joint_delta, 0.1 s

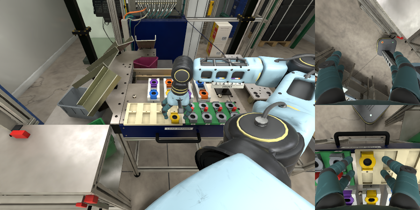R joints 69 97 -75 134 88 -84 -11, 325 -351 49, 0 0 -100, 67 74 0, 63, tips 19 -40 131, 19 40 131, -19 40 131, -19 -39 131. L joints 8 145 2 70 -39 115 -102, 328 464 448, 0 0 -100, 0 -100 0, 112, tips 19 66 131, 19 -66 131, -19 -66 131, -19 66 131. Torso joints 707. Base. Head -42 48. Camera 110 -53 506, 50 -45 -74, -67 -74 0

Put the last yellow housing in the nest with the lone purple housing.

R499499499500499503500498t499503500i500497500m500497500r500503500 B500500500 E500500
